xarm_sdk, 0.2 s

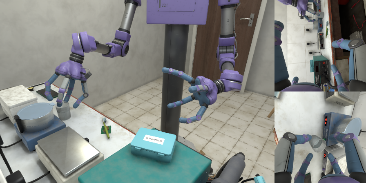R 682 -376 845, 47 -18 -86, 32 -88 36, 88, tips 0 -54 179, 54 0 179, 0 54 179, -54 0 179. L 588 98 870, 61 -77 -17, -64 -35 -68, 186, tips 0 65 176, 140 0 160, 0 -140 160, -74 0 179. Camera 1251 175 1231, -85 -31 -43, -33 94 -2
right.set_servo_cartesian([681.8, -376.1, 845.4, 157.6, -20.8, 28.4])
right.set_gripper_position(382)
right.move_thumb(0.0, -53.7, 179.0)
right.move_index(53.6, 0.1, 179.1)
right.move_middle(-0.4, 53.8, 179.0)
right.move_ring(-53.7, -0.1, 178.8)
left.set_servo_cartesian([587.8, 97.5, 870.5, -104.0, -45.1, -131.8])
left.set_gripper_position(809)
left.move_thumb(0.0, 65.5, 175.7)
left.move_index(140.3, 0.0, 160.4)
left.move_middle(0.0, -140.2, 160.5)
left.move_ring(-74.1, 0.1, 179.2)

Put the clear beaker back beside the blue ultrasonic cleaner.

right.set_servo_cartesian([668.8, -373.3, 889.2, 157.7, -20.7, 28.3])
right.set_gripper_position(386)
right.move_thumb(0.0, -54.4, 179.0)
right.move_index(53.7, 0.1, 179.0)
right.move_middle(-0.4, 55.0, 178.6)
right.move_ring(-53.9, 0.0, 178.9)
left.move_thumb(0.0, 66.1, 176.3)
left.move_index(140.2, 0.0, 160.5)
left.move_middle(0.0, -140.1, 160.6)
left.move_ring(-74.1, 0.1, 179.3)
